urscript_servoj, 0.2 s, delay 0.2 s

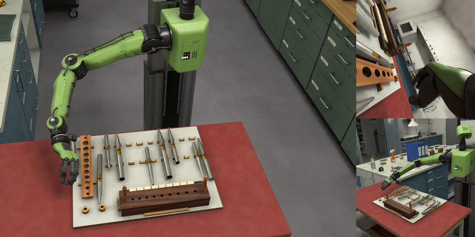R joints -13 77 72 19 42, 535 -614 990, 68 -33 -66, 72 47 51, 26, tips 15 26 124, 24 67 126, 7 67 125, -10 40 66. Torso joints 698. Base. Camera 1490 -590 2167, -67 28 -68, 32 94 6
servoj([-0.2279, 1.3405, 1.2644, 0.3296, 0.7248])
rq_move(187)
set_thumb([0.015, 0.026, 0.124])
set_index([0.024, 0.067, 0.126])
set_middle([0.007, 0.067, 0.125])
set_ring([-0.010, 0.040, 0.066])
set_torso([0.698])
set_base([0.000, 0.000, 0.0000])

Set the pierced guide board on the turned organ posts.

servoj([-0.3964, 1.5340, 1.1820, 0.6657, 0.8051])
rq_move(186)
set_index([0.024, 0.067, 0.125])
set_ring([-0.010, 0.039, 0.066])
set_base([0.000, 0.000, 0.0003])
